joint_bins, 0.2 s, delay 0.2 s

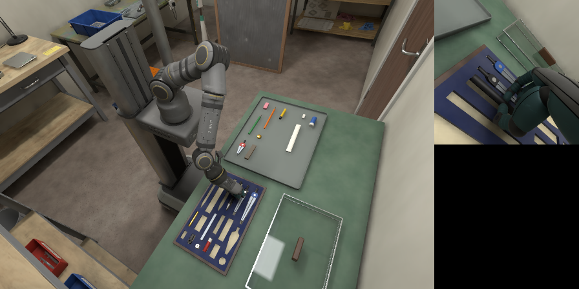R joints -11 52 -50 121 -62 -48 61, 439 -190 20, 0 0 -100, 100 -7 0, 1, tips 15 28 90, 16 46 92, 6 37 55. Torso joints 566. Base. Camera 628 -493 799, -37 49 -79, 87 49 -11

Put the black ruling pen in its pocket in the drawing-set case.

129 130 129 126 128 127 128 2 128 128 128 128 128 128 128 128 128 128 128 128 128
